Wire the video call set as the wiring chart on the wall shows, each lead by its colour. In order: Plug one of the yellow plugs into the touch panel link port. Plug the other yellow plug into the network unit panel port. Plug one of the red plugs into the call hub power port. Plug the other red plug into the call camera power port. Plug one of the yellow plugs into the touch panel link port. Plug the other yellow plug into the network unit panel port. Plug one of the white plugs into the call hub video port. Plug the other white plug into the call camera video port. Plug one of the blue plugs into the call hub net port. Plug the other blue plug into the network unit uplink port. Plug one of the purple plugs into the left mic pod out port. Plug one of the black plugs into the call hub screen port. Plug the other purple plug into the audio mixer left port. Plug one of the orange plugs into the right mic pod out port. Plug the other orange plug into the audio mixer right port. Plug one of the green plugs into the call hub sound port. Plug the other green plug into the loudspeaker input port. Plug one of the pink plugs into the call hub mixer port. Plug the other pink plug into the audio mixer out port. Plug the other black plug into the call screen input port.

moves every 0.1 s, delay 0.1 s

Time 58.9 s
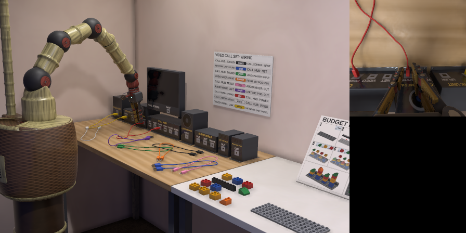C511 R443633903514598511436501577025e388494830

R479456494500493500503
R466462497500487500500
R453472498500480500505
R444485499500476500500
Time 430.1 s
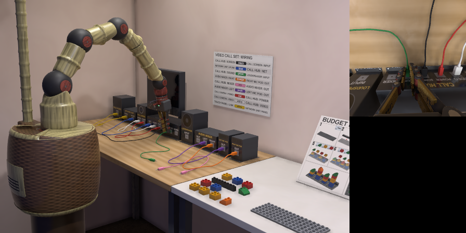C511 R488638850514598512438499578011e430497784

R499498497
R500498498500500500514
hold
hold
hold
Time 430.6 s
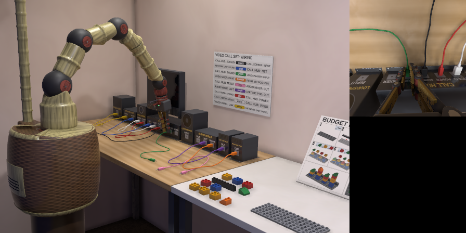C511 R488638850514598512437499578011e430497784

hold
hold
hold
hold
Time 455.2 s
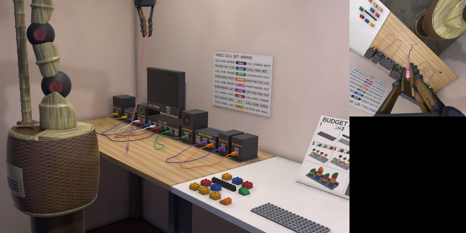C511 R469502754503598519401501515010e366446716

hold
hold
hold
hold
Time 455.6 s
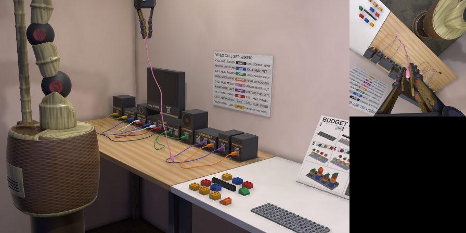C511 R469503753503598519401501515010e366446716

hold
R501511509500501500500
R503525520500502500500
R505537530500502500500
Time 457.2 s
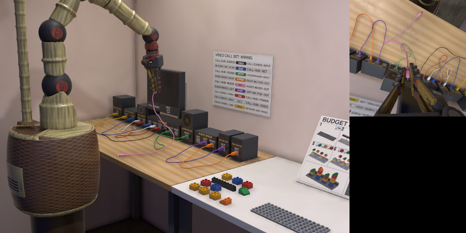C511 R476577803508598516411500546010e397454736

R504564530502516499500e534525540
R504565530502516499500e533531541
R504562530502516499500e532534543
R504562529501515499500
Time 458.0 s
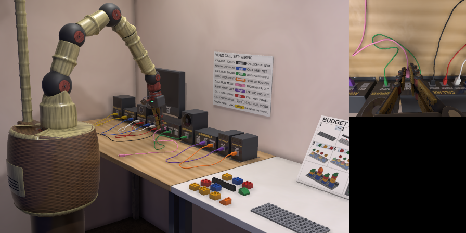C511 R482631829515598511437501578010e424481770

R517516512
R515505510
R512500507
R508498504
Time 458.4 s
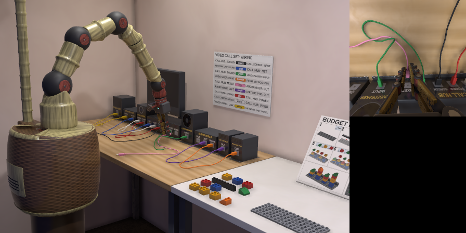C511 R489638834515598512438500578010e430490776

hold
hold
R500498499
hold
hold
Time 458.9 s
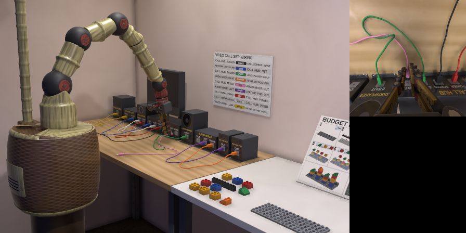C511 R490638835516598512438500578010e431491777

hold
hold
R500498498
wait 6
R505498502499499502500
R510498505498498504500
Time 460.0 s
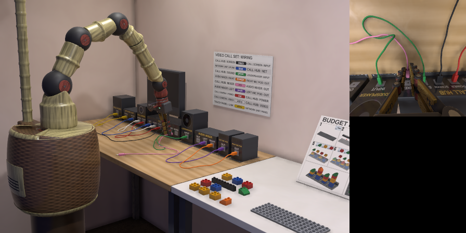C511 R490638835515598512438500578010e431491777

R512498506
R509499505
hold
R504498501
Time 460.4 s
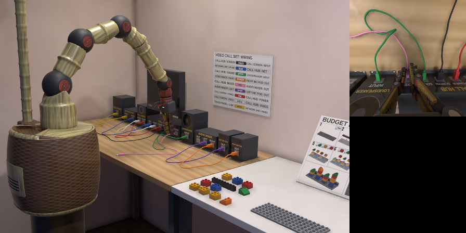C511 R494639838511599510436500577010e434494778

hold
hold
R505498502
R507498503
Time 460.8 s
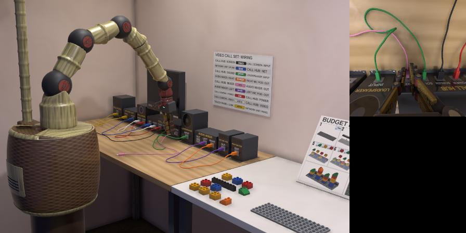C511 R494639838511599510436499577010e435495779

R508498504
R509498505
R509498505
R506498502
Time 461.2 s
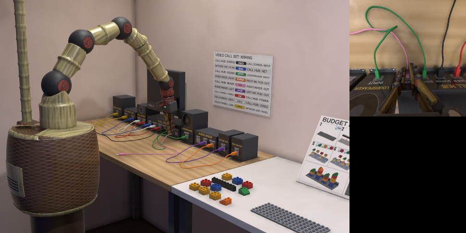C511 R496638839511599509436499577010e436496780

R502498499
R499498497501500498500
R498498497
hold
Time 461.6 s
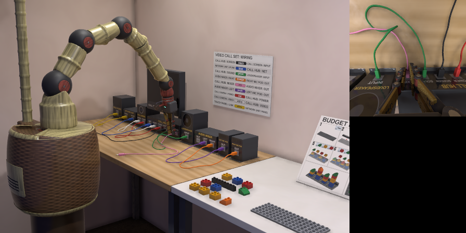C511 R496639839512599510436500577010e435495779

hold
R500498498
R501498498500500500514
hold
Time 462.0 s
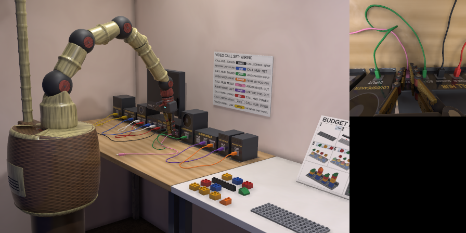C511 R496639839512599510436500577010e435495779

hold
hold
hold
R500498499
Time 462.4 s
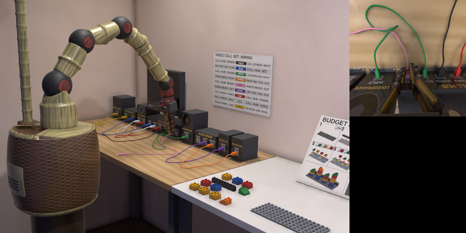C511 R496639839512599510436500577015e435496779

hold
hold
R499496498
R496483495
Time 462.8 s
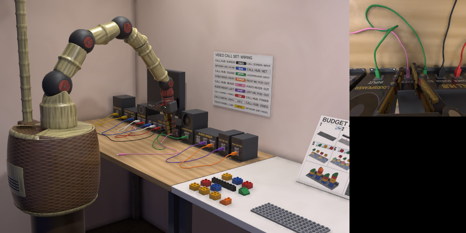C511 R496638839512599510436500577025e435496779

R492469492500499500500
R488457487500493500500
R484454481500485500500
R481462475500475500500
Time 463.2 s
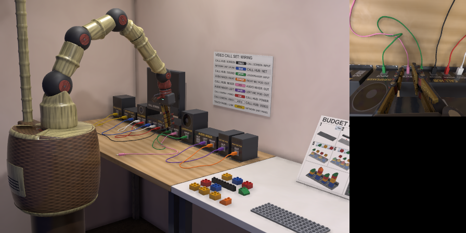C511 R492625835512599511430500572025e430487774

R478475470500468500500
R476488468500465500500
R475496468500464500500
R475500467499464501500
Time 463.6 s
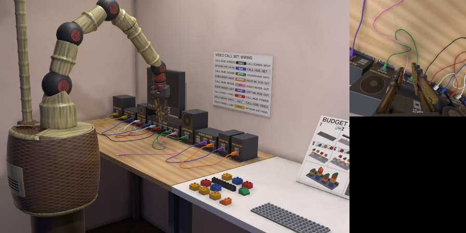C511 R482616823506598517405500532025e423474762

R475499468499464501500
R475499468500464500500
R475499468500464500500
R475499468499464500500
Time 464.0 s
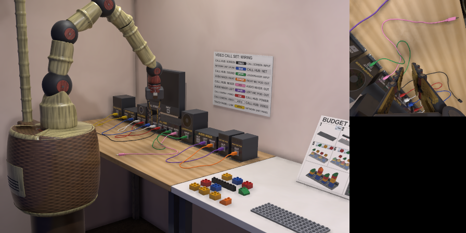C511 R471616809497598518403501478025e419470754

R475499468499464501500
R475499469500464501500
R475499469500464501500
R475499469499464500500
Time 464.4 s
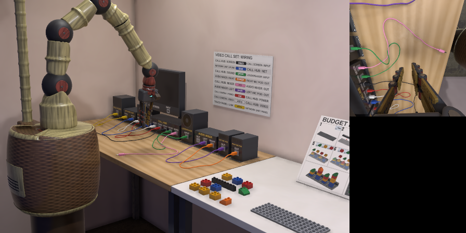C511 R461616796487598514428501430025e415468748

R475499469499464500500
R474500470499464501500
R474503470499464501500
R474514470499465500500
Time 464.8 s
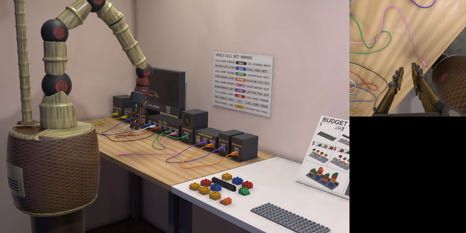C511 R450616782482598505475500403025e410465743

R476525472500467500500
R479533477499472501500
R484534482499478500500
R489528487500484500500
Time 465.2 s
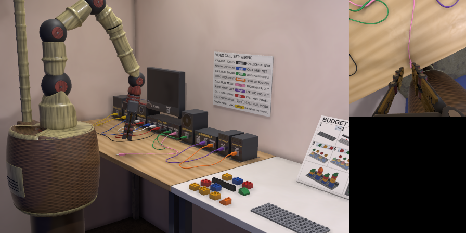C511 R440628771481598496521500402025e411468744

R492518490500490500500
R496509494500495500500
R498503498
hold
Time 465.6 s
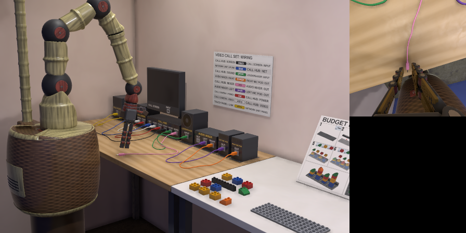C511 R437636768481598494534500406025e415473747

R500499499
hold
hold
R500511499500501499496
R500523500500503499500
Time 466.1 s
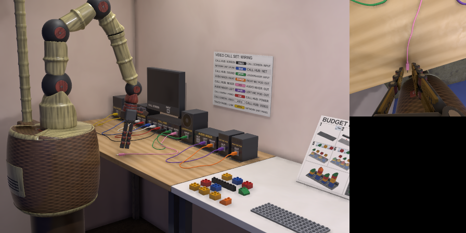C511 R438636768482598494534500406025e415473747

R499524499
R500517499
R499508499500500499477
hold
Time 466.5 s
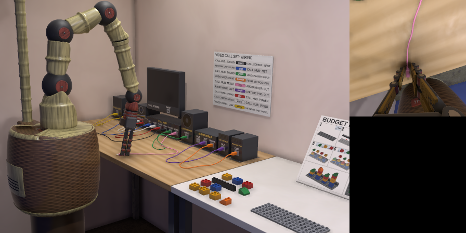C511 R438646768482598493531499405020e421480751

hold
R500499499
hold
hold
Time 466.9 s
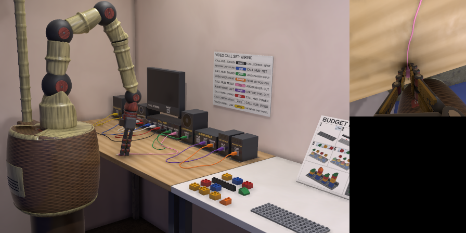C511 R438646768482598493532499405011e421480752

hold
R500497499
R500483499
R500468500500502500500
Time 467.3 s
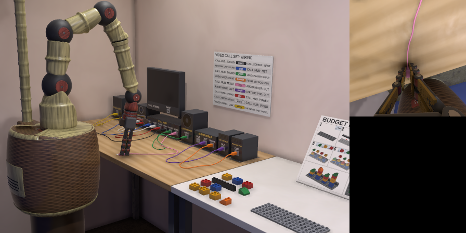C511 R438645768482598493531499405010e421480752

R503457502500510500500
R508452506500519501500
R512449509501527501500
R514448511500531501500
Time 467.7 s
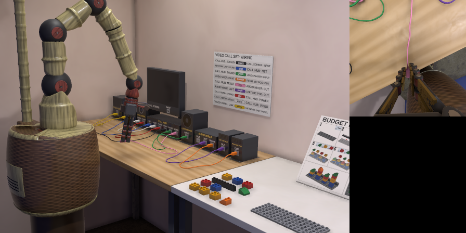C511 R440627770482598498512500401010e411469744

R515448512500534501500
R516450512500535501500
R518458511501534501500
R521466510501534501500
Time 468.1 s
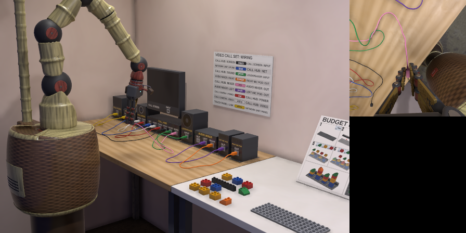C511 R447605776483598507462500408010e401460735

R524477509501535501500
R527486509500534500500
R531496507500534500500
R533505506501534500500
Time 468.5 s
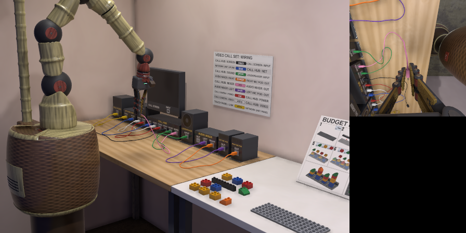C511 R458597780488598515421500439010e399457733

R535514505501534499500
R538520504500534499500
R539523504500534499500
R539524505501534499500
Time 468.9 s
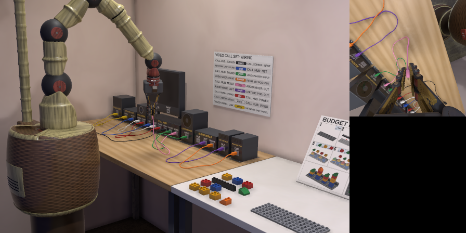C511 R474605783496598518401499486010e409461736

R538524505501534498500
R538524505500534499500
R539524505500534499500
R539524505500534498500
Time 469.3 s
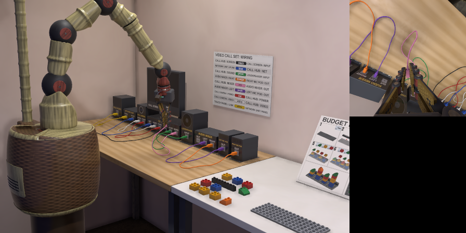C511 R491616786506598517407499537010e423468742

R538525506501533498500
R537526508501530499500
R532531511500521499500
R526534513500510499500
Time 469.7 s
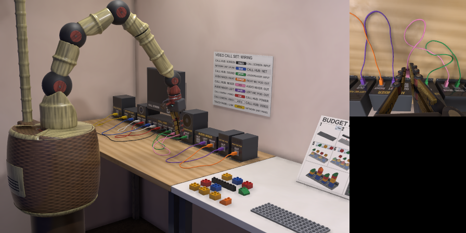C511 R508628790513598513434499575010e436479749

R520526514500503498500
R516514513
R512504511
R509500508
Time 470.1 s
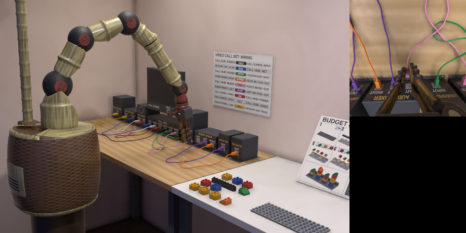C511 R517638795515598511438501579010e445490755

R506498505
hold
hold
R499499500
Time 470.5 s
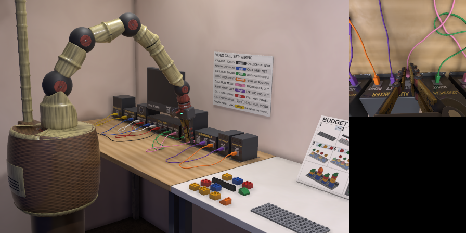C511 R520638797516598511438501578010e447492756

hold
hold
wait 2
R498498499
R498498500
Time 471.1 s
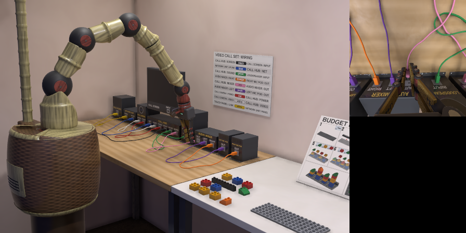C511 R520638798516598511438501578010e447492756

hold
hold
hold
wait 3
R503498504499500501500
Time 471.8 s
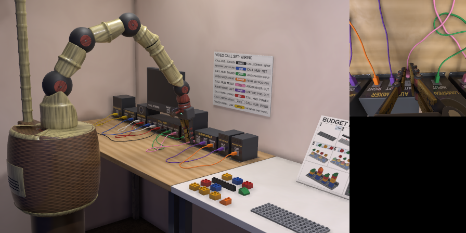C511 R520638798516598511438501578010e447492756

R508498508498500503500
R510499509
R508499507
R503498503501499499500
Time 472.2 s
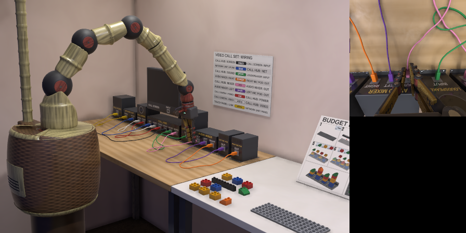C511 R522639801512599509438500578011e449495759

R503497502
hold
hold
R504498503
R506498505
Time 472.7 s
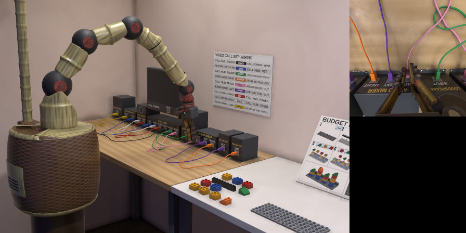C511 R523639801512599510437500578010e450495759

R507498506
R508498506
R508498506
R507498505
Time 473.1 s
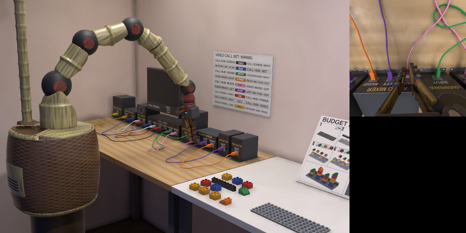C511 R524639802511599509437500578010e451497760

R504498503
R500498500
hold
hold
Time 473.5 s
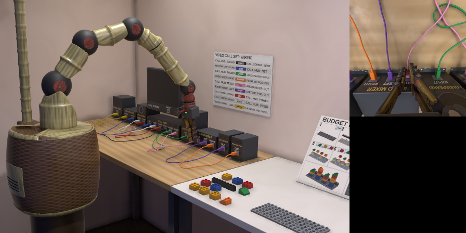C511 R524639802512599509437500578010e450497759

R498497499
R497497498
R497496498499500501500
R498496499497500503500
